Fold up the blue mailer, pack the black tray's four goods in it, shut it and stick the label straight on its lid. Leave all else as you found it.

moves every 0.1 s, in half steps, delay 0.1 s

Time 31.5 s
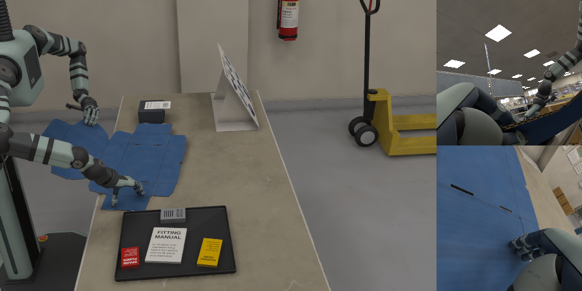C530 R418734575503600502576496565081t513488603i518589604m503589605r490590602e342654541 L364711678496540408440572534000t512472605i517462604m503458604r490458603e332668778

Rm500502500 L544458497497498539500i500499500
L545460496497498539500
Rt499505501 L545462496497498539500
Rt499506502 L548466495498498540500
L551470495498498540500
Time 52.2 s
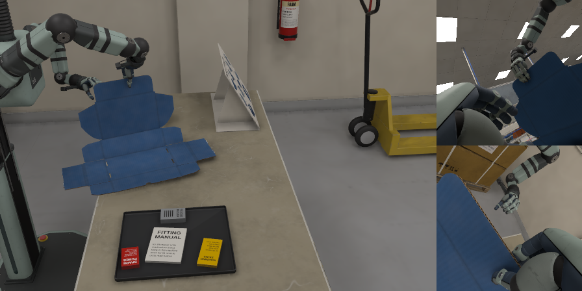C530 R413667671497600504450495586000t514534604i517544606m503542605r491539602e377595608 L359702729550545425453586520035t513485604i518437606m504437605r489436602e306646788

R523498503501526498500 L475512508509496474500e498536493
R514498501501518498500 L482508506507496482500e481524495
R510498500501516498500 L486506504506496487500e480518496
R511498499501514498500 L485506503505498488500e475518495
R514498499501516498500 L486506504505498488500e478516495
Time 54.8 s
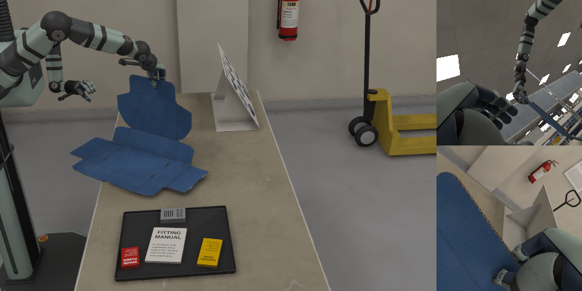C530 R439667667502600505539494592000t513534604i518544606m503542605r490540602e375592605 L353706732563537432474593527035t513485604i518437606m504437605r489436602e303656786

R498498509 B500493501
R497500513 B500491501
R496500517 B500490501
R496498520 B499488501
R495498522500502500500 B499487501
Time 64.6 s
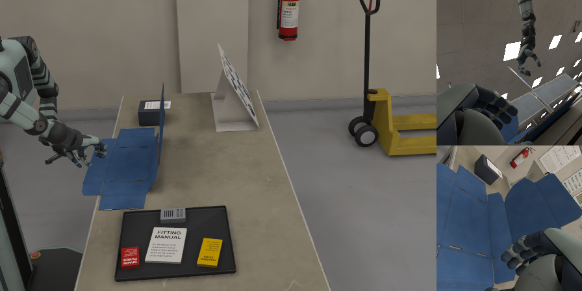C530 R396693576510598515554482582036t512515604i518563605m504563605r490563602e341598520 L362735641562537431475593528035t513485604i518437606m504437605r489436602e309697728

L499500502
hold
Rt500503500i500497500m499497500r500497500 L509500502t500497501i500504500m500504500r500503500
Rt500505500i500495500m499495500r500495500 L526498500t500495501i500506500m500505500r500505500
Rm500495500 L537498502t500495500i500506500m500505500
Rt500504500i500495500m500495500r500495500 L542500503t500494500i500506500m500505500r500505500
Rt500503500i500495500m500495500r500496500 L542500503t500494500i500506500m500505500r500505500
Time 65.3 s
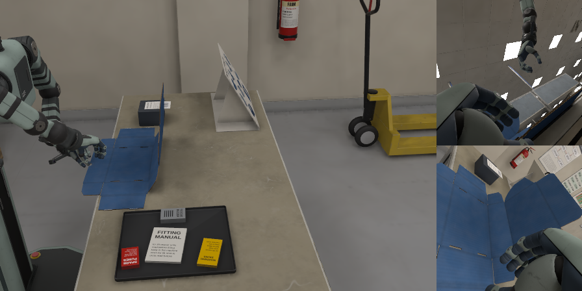C530 R396693576510598515554482582028t512519604i518559605m503559605r490559602e341598520 L367735641562537431475593528026t513481605i518442606m504442605r489441602e312698728

R496498502500498500500t500503500i500495500m500495500r500496500 L542500503i500506500m500505500r500505500
Rt500503500i500495500m500495500r500496500 L532500503t500495500i500506500m500505500r500505500
Rt500504500i500495500m500495500r500496500 Lt500495500i500506500m500505500r500505500
Rt500504500i500495500m500495500r500496500 Lt500494500i500507500m500505500r500505500
Rt500504500i500495500m500495500r500495500 Lt500494500i500507500m500505500r500505500
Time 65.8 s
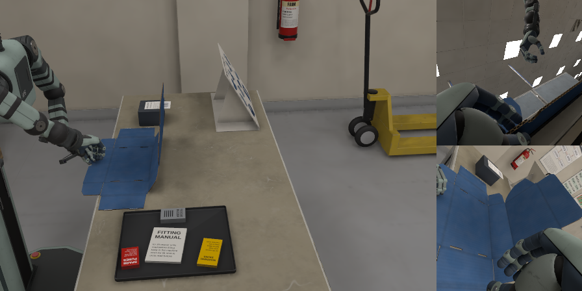C530 R396693576509598515553482583016t513523604i518551605m503552605r490553602e341598520 L376736641562537431475593528011t513473605i518451606m504449606r489448602e316698727

Rt500504500i500495500m500495500r500495500 Lt500494500i500506500m500506500r500505500
Rt500504500i500495500m500495500r500495500 Lt500499500i500503499m500506500r500505500
Rt500504500i500495500m500495500r500495500 Lt500490496i499508497m500502498r500506500
Rt500504500r500495500 L500500500t503474488i498516493m500505496r500507500
Rt500504500 Lt505461477i498522488m500509494
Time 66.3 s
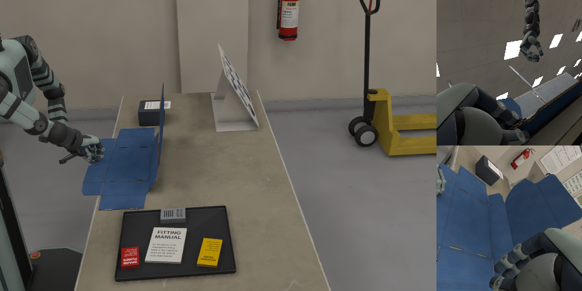C530 R395693576509598515553482583003t513529604i518544606m503544606r490546602e341597520 L376735641562537431475593528002t513470605i518456606m504455606r489456602e316698727

Rt500504500 Lt506461474i497524486m500510494r501507497
Rt500504500 Li497525486m501509495r502509496
Rt500504500i500499500 Lt506463475i497526485
Rt501510496i499493497m500497498
R500500503t503524488i498485493m501493496
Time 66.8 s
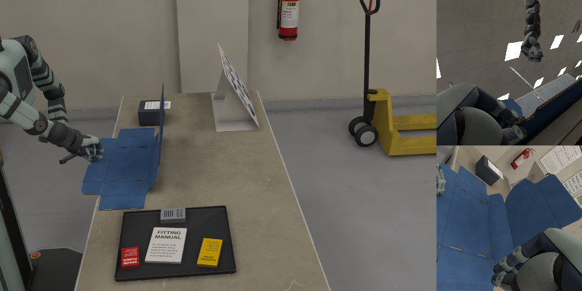C530 R395693576509598515553482583000t513534605i518543606m503542605r490542602e341598520 L376735641563536431476593527000t514466604i518456606m504456604r489458603e316698726

Rt504527485i498482491m501491495
Rt503518492i498488495m501495498
Rt501506497i498494497m500498499
Rt500497501i498500500m499501501
Ri498501500 Lt504463476r502509495
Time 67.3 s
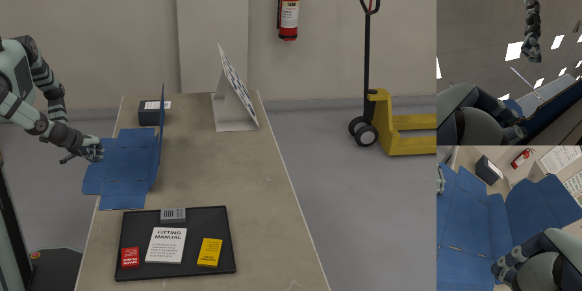C530 R396693577509598515553482583000t512540602i521540605m504541605r490542602e341598520 L376735641563536431477593527000t514467604i518456606m505456604r489459603e316698726

Rt500499500m499500500 L497502500502500507500
L497494500502500520500
L500488500502500533500
L502484501501500540500m499509495r504510495e501472537
L502482501501502543500e499470536
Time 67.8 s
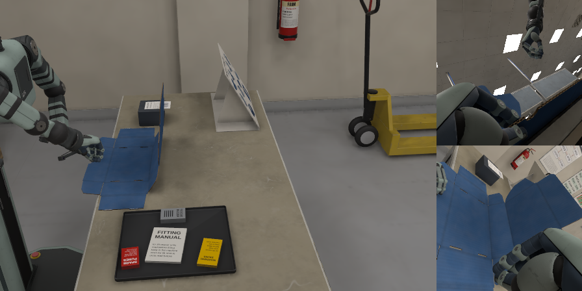C530 R396693577509598515553482583000t512537603i519542605m503541605r490542602e341598520 L376734641560541431469591527000t514467604i518456606m505456604r488459603e317696730

L504482501501502543500
L504482501503500541500r500508495
L507482501503500541500
Rm501499500 L507484501500502541500
L509484502501502540500
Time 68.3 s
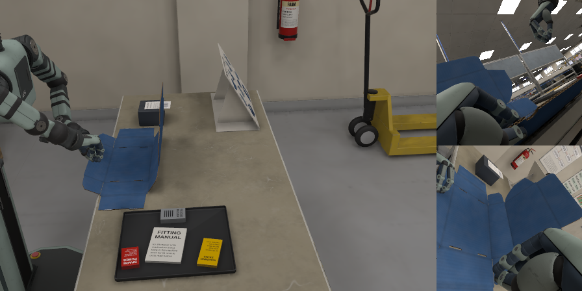C530 R396693577509598515553482583000t511537603i519542605m503541605r490542602e341598520 L378729641540560430436573526000t514467604i518456606m503456604r491458602e318689737

L510484500503500541500
L512486502503500541500
L512488502501502540500e524476515
L514490501501502540500e525476513
L514490501501502543500t504464477m501509496r500508495e534474510
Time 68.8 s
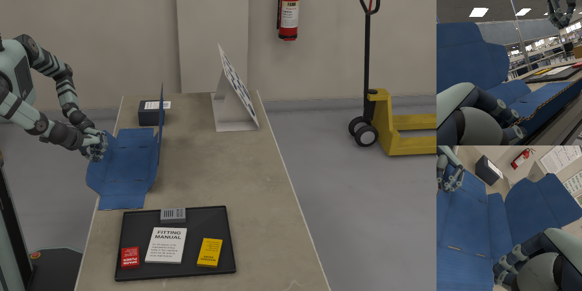C530 R396693577509598515553482583000t512536603i519542605m504541605r490542602e341598520 L381725641517568429415547524000t513466604i518456606m503455604r491458602e324682742

L514492501501502543500
L514494501503502541500
L514494501501504540500
L516496500501504540500
L516498500501504543500
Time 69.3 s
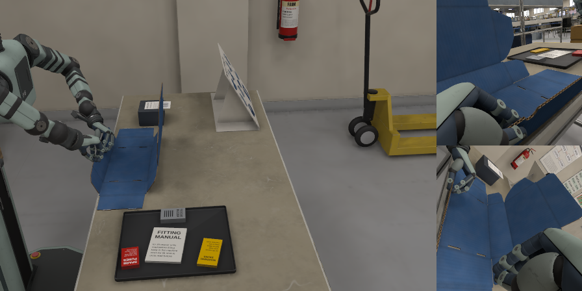C530 R396693577509598515553482583000t512536603i519542605m504541605r490542602e341598520 L386722642492569428404514524000t513466604i518456606m503455605r490458602e333676744

L516498500501504543500
L516500500500502541500e544490482
L516502500500502541500
L516502500501504540500
Rt500500499 L516502500501504540500
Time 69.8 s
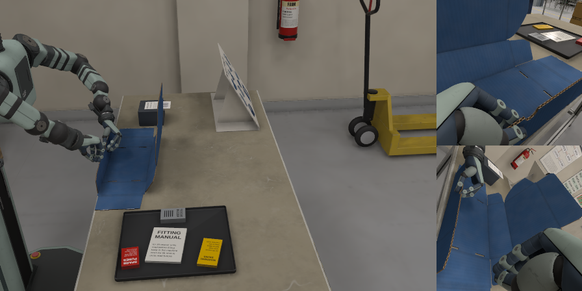C530 R396693577509598515553482583000t512536603i519542605m504541605r490542602e341598520 L391721642468560427405479524000t513466604i518456606m503456605r490458601e344672741

L516504500499502538500
L517506501499502538500
L518506500499502538500
L518506500499502538500
L516508500499502538500r501506497e539502459
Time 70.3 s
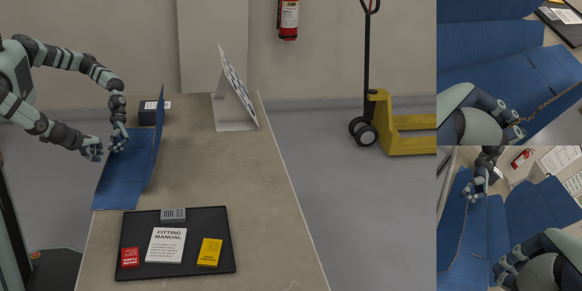C530 R396693577509598515553482583000t512536602i519542605m504541605r490542602e341598520 L395722642449545427419448525000t513467604i518456606m503456604r490458601e355669734

L514512501499502538500
L514512501499500538500
L513510500499500533500
Rt500501500 L504504501499502514500
L494498501499502494500
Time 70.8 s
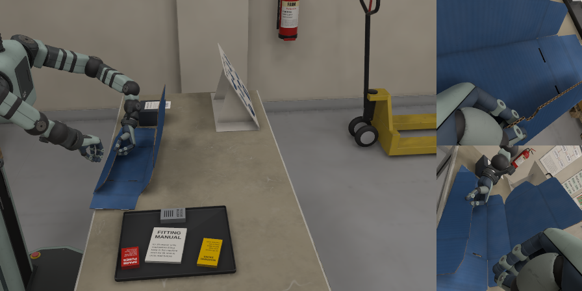C530 R396693577509598515553482583000t512536602i519542605m504541605r490542602e341598520 L400725642437524426441423526000t513467604i518457606m503457604r490459601e365669723

L486492501501502477500
L479488501501502467500
L479486501499500463500
L480486499499500463500
L482490500501502464500e466508529
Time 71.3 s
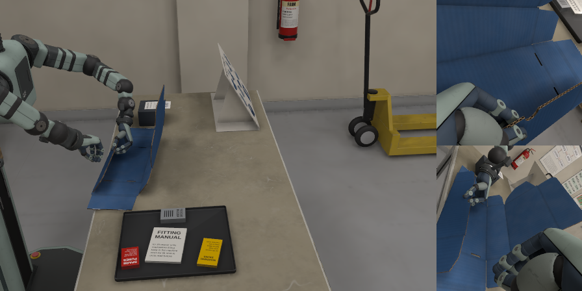C530 R396693577509598515553482583000t512536603i519542605m504541605r490542602e341598520 L397723642443537427426437526000t513467604i518457606m503457604r490459601e359669730

L482494500501502464500
L482496500499500463500m501506497
L481496498499500463500
L481496498502502463500
L482496500502502463500
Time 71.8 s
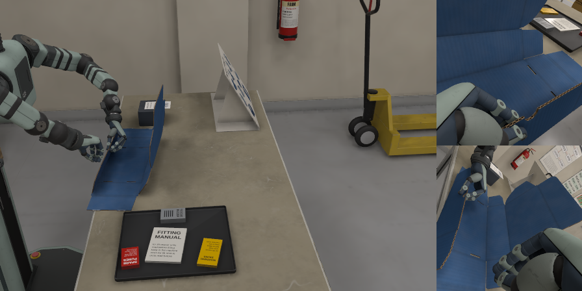C530 R396693577509598515553482583000t512536603i519542605m504541605r490542602e341598520 L393722642460555427409467525000t513467604i518457606m504457604r490459601e349671738

L482498500501500464500
L482498500501500464500i497526484e460516514
L480498499499500463500
L483500499500500466500
L490500500502500478500
